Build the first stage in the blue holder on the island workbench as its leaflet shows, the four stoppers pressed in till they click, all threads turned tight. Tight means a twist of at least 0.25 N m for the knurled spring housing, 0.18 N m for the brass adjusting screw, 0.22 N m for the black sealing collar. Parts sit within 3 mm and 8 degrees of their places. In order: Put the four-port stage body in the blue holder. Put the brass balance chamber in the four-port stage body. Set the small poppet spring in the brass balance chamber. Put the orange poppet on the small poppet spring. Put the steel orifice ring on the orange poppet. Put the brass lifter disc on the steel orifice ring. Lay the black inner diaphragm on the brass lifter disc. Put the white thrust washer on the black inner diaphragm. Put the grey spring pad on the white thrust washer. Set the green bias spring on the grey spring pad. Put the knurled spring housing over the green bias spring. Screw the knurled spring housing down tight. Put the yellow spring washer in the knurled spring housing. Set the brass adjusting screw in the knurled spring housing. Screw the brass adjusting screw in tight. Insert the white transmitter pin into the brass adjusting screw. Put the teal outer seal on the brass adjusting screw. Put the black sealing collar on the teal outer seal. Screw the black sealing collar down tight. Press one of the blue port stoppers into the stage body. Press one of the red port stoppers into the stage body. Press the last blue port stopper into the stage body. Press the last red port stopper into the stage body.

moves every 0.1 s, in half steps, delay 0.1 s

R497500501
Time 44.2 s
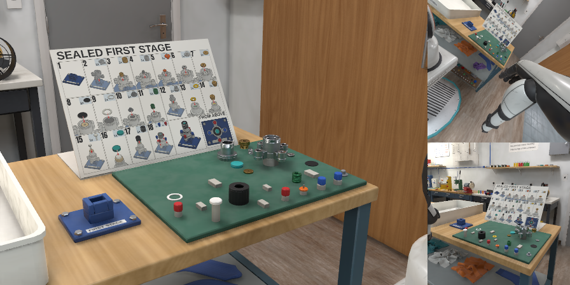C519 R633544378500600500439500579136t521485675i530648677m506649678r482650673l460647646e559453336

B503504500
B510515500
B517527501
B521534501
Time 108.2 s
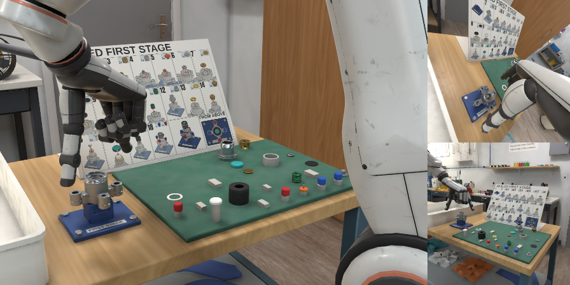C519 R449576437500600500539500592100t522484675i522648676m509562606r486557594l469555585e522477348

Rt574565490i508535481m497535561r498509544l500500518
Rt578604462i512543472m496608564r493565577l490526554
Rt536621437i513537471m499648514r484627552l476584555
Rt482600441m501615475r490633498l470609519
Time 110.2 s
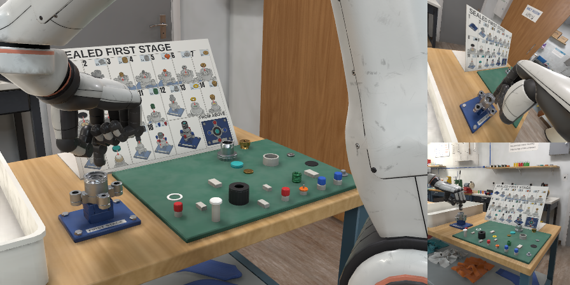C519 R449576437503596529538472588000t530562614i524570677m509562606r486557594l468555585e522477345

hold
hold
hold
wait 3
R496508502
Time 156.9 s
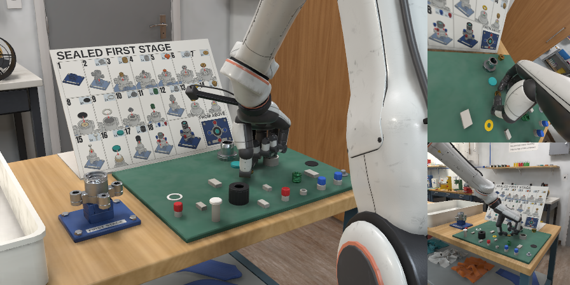C519 R518605491500600500528500596004t524547654i525584656m509562596r486557586l470557577e533483373

Rt501504499m500501497r500501497l500501498
R494490494
R486476486m500501498r499502498l500501499
R466466472
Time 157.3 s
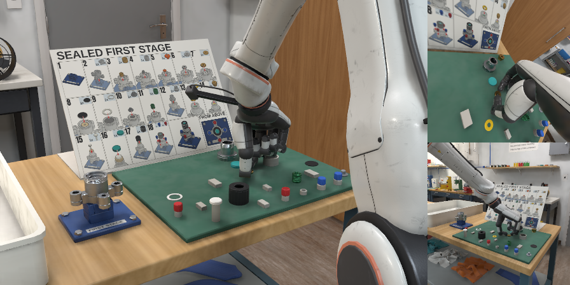C519 R517605491500600500528500596005t525547654i525584656m509562592r486558583l469558575e533483373

R444464455500502500500t500503499m500501500
R425466440500504500500m500500502r500501501l501499501
R417468434500504500500
R417470434497504501500i501496499m500500501
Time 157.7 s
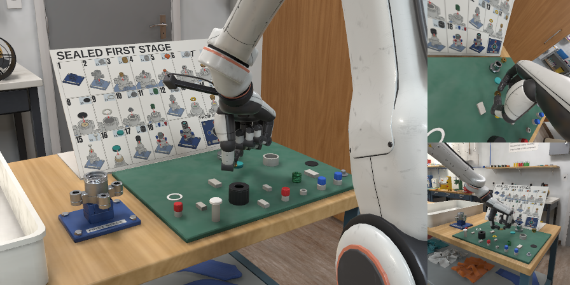C519 R506597482500600501530499595005t525547655i525584656m509563592r486560582l469559574e531480364

R415470433497504501500m500500499r500500499l500501500
R417472434497504501500t500504499l500501499
R415472433t500504498
R417472434497502501500
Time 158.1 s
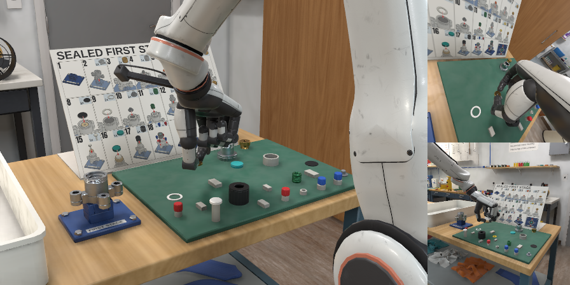C519 R488591468500600502533498594005t524547655i526584657m509563592r486560582l469559575e529477356

R415470433497504501500
R417470434496504502500
R415472433494502501500
R417472434496502499500
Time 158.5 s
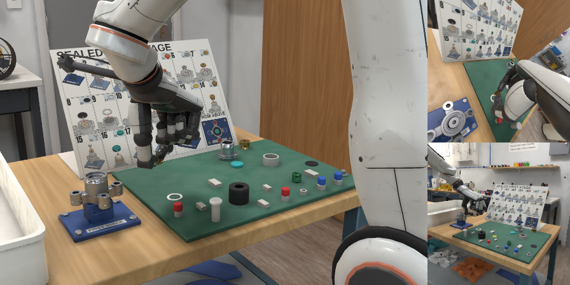C519 R470585454500600502536498593005t524547655i526584657m509563592r486560582l469559574e526477351

R418476435497504501500
R430486446
R451500462
R471508478496500502500
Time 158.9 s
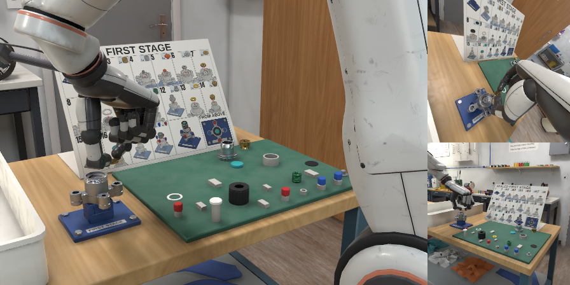C519 R451580440501600502538498592005t524547655i526584657m509563592r486560582l469559574e521478350

hold
R499500497
hold
Rt501502499i500498499m500500501r500500501l501499501
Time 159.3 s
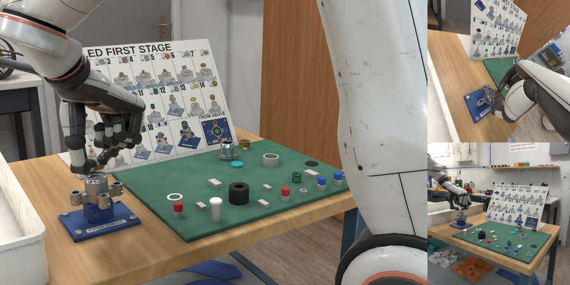C519 R449581438500600500538500592005t524547655i526584657m509563592r486560582l469559574e520478350

Rm500500503r500499502l501499502
Rr500499503l501499503
Rm500500503
hold
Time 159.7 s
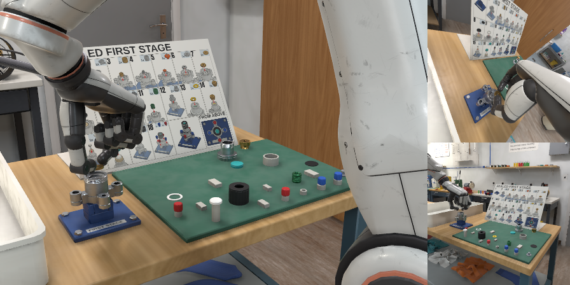C519 R448581438500600500538500592005t525547655i525584657m509563594r486559584l470558576e520478350

hold
hold
hold
R504498501
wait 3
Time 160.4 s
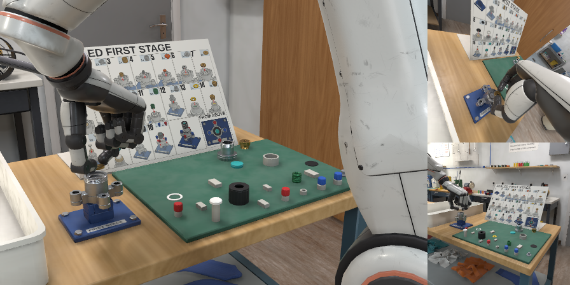C519 R449581438500600500538500592005t525547655i525584657m509563596r486559585l470557577e520478350

R496506502
R492510504
R493510503
R499508502
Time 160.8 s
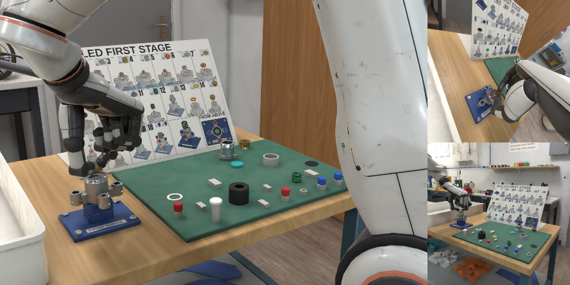C519 R448583439500600500538500592005t525547655i525584657m509563596r486559585l470557577e519478351

R503508499
R503508499
hold
hold
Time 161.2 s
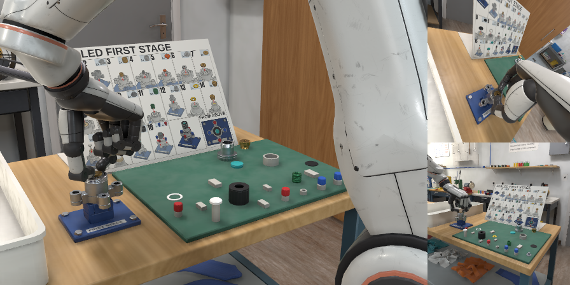C519 R447585439500600500538500592005t525547655i525584657m509563596r486559585l470557577e518479351

hold
Rt500501500
Rt500499500i500499500
Ri500501500
Rt500498500i500502500
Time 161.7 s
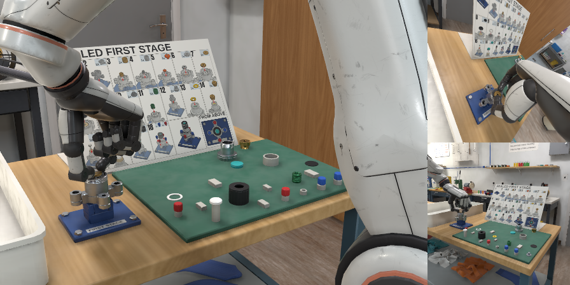C519 R447585439500600500538500592005t525547655i526584657m509563596r486559585l470557577e518479351

Rt500497500i499504500
Rt500497500i499504500
Rt500496500i499508500m500500503r500500503l500499502
Ri499508500m500498505l501498504
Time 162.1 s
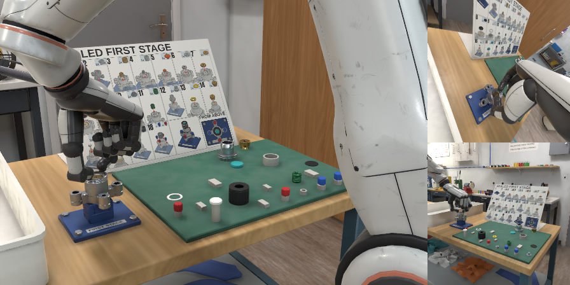C519 R447585439500600500538500592009t525544655i525587656m509563596r486559585l470557577e518479351

Rm500499507l501498504
Ri500501500m500500506r500500503l501499503
R503492499i500498500r500500503l500500503
R503478499r500500503
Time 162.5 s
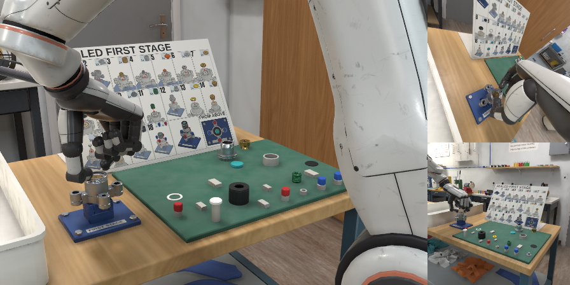C519 R447585439500600500538500592015t525541655i524594656m509561603r486559589l470555581e518479351

R507470497m500500501r500499502l500500502
R513472495r500499502
R514482493
R509490497r500499502
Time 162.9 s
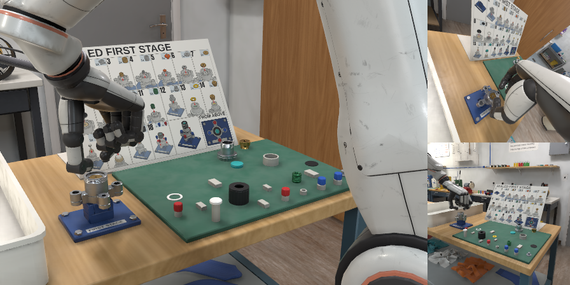C519 R449579438500600500538500592015t525541655i524593656m509562605r486558593l470555584e521478349

hold
hold
hold
hold
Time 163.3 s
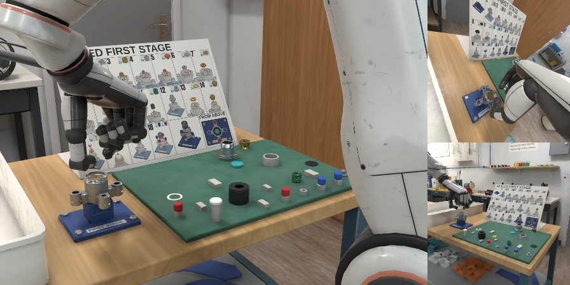C519 R449579438500600500538500592015t525541655i524593656m509562605r486557594l470555584e521477349

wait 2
R516488506500502500500t500497500i500502500
R532482517500504500500
R558490532500506500500
R580506546500510500500
